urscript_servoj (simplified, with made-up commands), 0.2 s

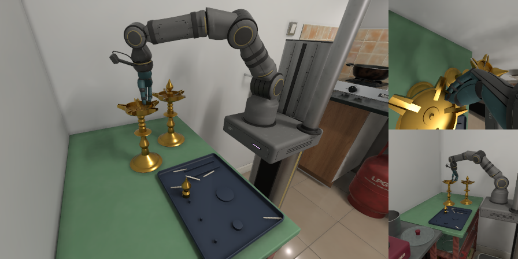R joints -9 39 -39 69 13 83 96, 520 -139 239, 19 39 -90, -50 -75 -43, 0, tips 13 33 105, 18 46 105, 4 45 105. Torso joints 575. Base. Camera 664 483 467, -44 -76 -48, -88 48 4
servoj([-0.1567, 0.6852, -0.6866, 1.2113, 0.2264, 1.4565, 1.6679])
rq_move(255)
set_thumb([0.013, 0.033, 0.105])
set_index([0.018, 0.046, 0.105])
set_middle([0.004, 0.045, 0.105])
set_torso([0.575])
set_base([0.000, 0.000, 0.0000])

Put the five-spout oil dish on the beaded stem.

servoj([-0.1575, 0.6872, -0.6844, 1.2251, 0.2294, 1.4394, 1.6672])
rq_move(254)
set_thumb([0.014, 0.044, 0.100])
set_index([0.017, 0.040, 0.103])
set_middle([0.004, 0.042, 0.103])
